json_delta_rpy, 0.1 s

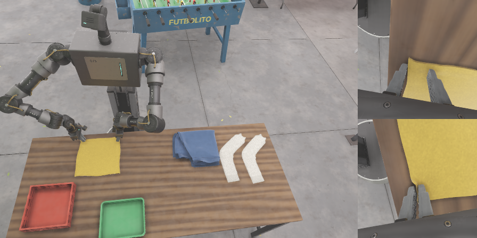R 309 -222 817, 6 25 -97, 99 11 9, 6. L 293 10 826, 8 -24 -97, 99 11 6, 38. Base. Camera 1107 312 2239, -57 8 -82, 2 100 8

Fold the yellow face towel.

{"right": {"grip": 0.07}, "left": {"position": {"x": 0.4, "y": -0.1, "z": -1.8}}}
